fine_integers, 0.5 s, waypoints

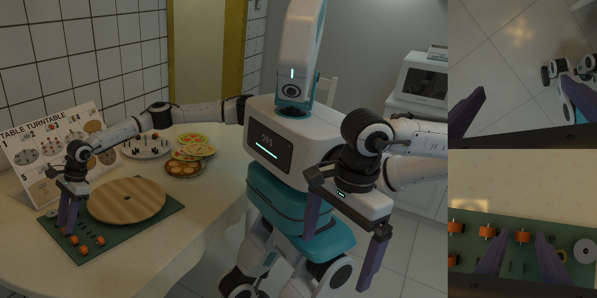R 680 -321 42, 33 11 -94, 29 -96 -1, 44. L 270 385 342, 0 0 -100, 0 -100 0, 128. Base. Camera 711 696 820, -46 -76 -47, -87 50 5
67997,-32115,4202,-30054,-4459,-5300,4389,26992,38477,34223,31401,14,8,12800,0,0,0

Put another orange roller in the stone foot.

68462,-32010,3102,-30067,-4451,-5351,1790,26989,38479,34224,31400,14,7,12800,-16,22,-4
